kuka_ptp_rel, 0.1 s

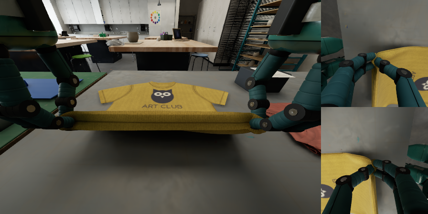R joints 87 66 -67 139 89 -88 -87, 311 -151 95, -4 0 -100, -100 1 4, 0, tips 0 -9 145, 12 5 146, -12 4 145. L joints 80 62 -58 138 -92 96 92, 314 146 98, -3 0 -100, 100 -1 -3, 0, tips 0 7 145, 12 -6 146, -12 -7 146. Torso joints 442. Base. Head 0 35. Camera 192 0 198, 82 0 -57, 0 -100 0

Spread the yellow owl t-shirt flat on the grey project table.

R: PTP_REL {A1 1.08, A2 0.19, A3 1.00, A4 -1.22, A5 2.54, A6 -0.69, A7 -1.08}
L: PTP_REL {A1 0.85, A2 0.26, A3 0.96, A4 -1.12, A5 2.14, A6 0.51, A7 -0.91}
